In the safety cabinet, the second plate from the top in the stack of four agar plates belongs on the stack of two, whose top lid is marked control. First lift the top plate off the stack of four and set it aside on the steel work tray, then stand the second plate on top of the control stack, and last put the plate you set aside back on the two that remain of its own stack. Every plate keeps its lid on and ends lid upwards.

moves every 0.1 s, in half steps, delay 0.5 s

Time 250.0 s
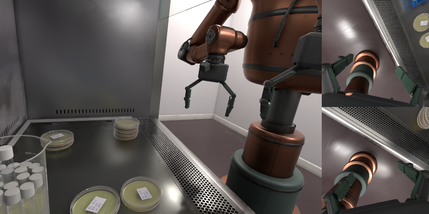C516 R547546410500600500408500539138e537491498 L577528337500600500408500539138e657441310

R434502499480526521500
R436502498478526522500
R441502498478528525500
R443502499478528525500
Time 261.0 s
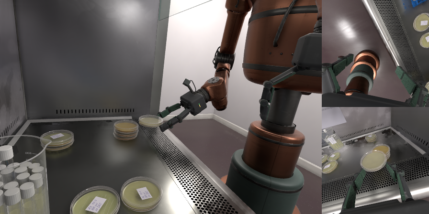C516 R510561408421554471465500594074e591495504 L577528337500600500408500539138e657441310

R525552492
R507542496
R499530498
hold
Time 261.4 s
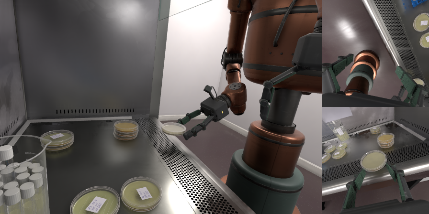C516 R528565404422555470463500593074e598494502 L577528337500600500408500539138e657441310

hold
hold
R500500500
hold
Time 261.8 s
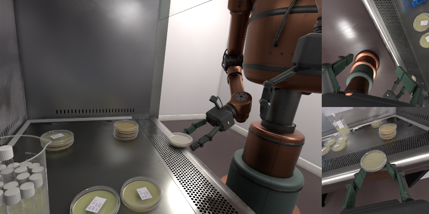C516 R533574403423555469463500593074e598496499 L577528337500600500408500539138e657441310

hold
R499500498
R496502498499500498500
R494502497
R500500500500500500500
hold
